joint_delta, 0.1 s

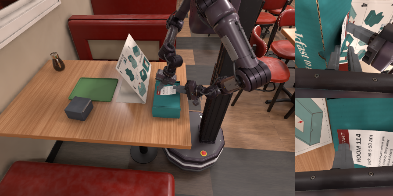R joints 28 -1 -87 86 -51 -83 46, 272 135 100, 38 2 -93, -92 -4 -38, 0. L joints -41 37 -59 93 58 29 -59, 177 136 108, 92 -31 -25, 26 1 96, 14. Torso joints 864. Base. Camera 186 971 835, 14 -71 -69, -99 -15 -4

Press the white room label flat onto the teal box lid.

R502500496496502506500500 L488498497496510512501500 B500500500
